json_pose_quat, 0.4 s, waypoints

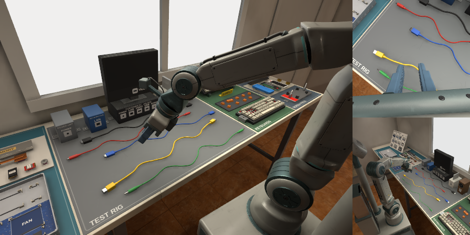R 366 307 137, 38 39 -84, 72 -70 0, 26. Camera -73 477 505, 71 -45 -54, -51 -86 4
{"arm": {"position": [0.366, 0.307, 0.137], "rotation": [0.111, -0.884, -0.374, -0.259], "gripper": 0.026}}

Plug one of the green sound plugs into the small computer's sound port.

{"arm": {"position": [0.336, 0.336, 0.098], "rotation": [0.144, -0.774, -0.586, -0.194]}}
